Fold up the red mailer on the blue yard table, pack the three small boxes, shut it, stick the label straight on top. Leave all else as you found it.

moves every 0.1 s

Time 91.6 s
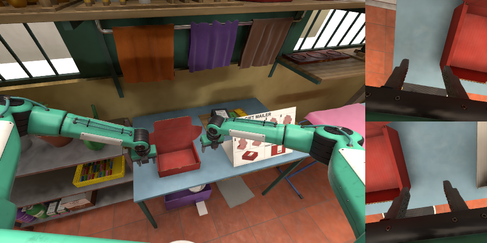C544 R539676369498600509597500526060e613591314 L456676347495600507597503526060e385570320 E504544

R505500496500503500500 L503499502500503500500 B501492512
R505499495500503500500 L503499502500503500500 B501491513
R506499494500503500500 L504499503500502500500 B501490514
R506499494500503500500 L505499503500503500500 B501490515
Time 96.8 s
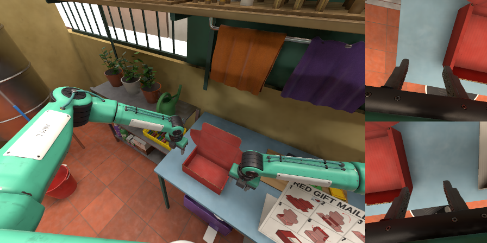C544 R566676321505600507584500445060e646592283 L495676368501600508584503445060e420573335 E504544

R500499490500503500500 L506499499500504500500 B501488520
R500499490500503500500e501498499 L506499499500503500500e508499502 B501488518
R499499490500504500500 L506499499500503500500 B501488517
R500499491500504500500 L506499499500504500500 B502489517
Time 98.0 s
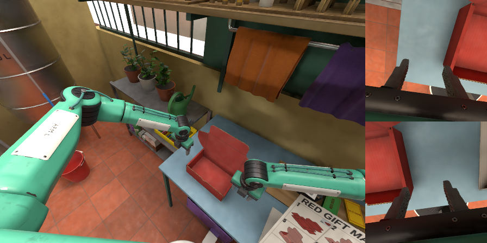C544 R567676312506600507576500435060e648593280 L502676368503600508575503434060e425574336 E504544

R498499494500502500500 L502499499500502500500 B501493510
R499499495500502500500 L502498499 B500494509
R499499496 L502499499500502500500 B500495508
R499499496500501500500 L502499498 B500495507
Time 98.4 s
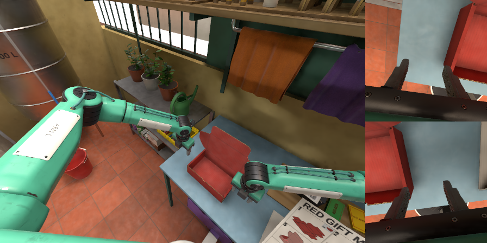C544 R567676310506600506574500433060e648593279 L503676368503600508574503433060e426574336 E504544

R499499496500501500500 L501499498 B501496506
R499499497 L501499499500501500500 B501496506
R499499497500501499500 B501497505
L500500499 B500498504
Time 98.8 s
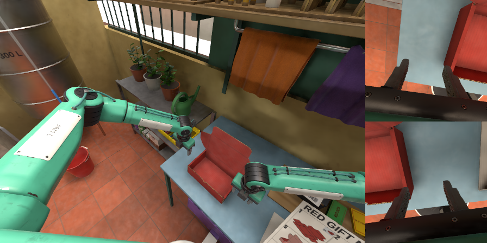C544 R567676309506600506573500432060e648594279 L504676367503600508573503431060e427574336 E504544

R499499497500501500500 B500499502
hold
L500498499500501500500
L500499499
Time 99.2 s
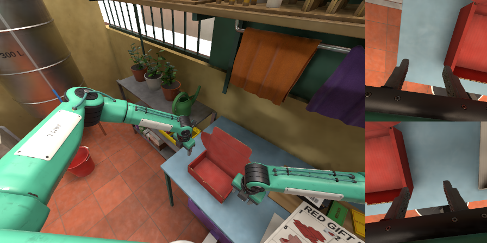C544 R567676309506600506573500431060e648594279 L504676367503600508572503431060e427574337 E504544

hold
hold
hold
E494501
E473508
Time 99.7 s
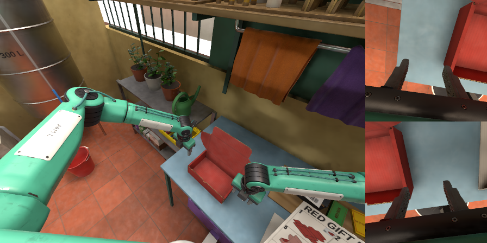C544 R566676309506600506573500432060e648594279 L504676367503600508572503431060e427574336 E504544

E442517
E411526
E393531
E394531
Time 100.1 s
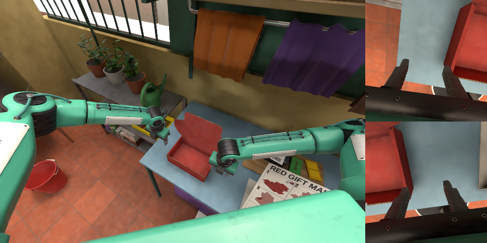C549 R540674325504600507590500456060e627592320 L463675362500600508589503455060e399572309 E487549

E417525
hold
hold
hold
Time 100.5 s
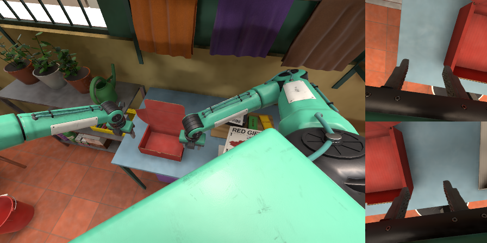C554 R513672332502600508599500483060e598590352 L429673346498600508598503482060e381571278 E471554

hold
hold
hold
hold
R500488499 L495497507502504499492
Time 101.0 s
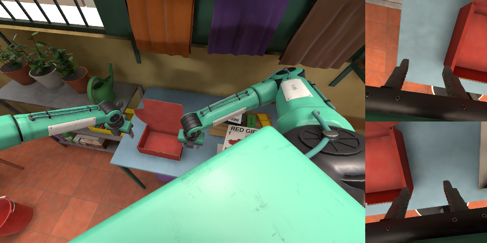C554 R512672332502600508599500484060e597590352 L428673346498600508598503482060e381571277 E470554

R500475499 L490496515503508499480
R499460499 L486495522505510499500
R499451498500500500503 L485494525506512498494
R501447499e506476504 L486494522505511498500
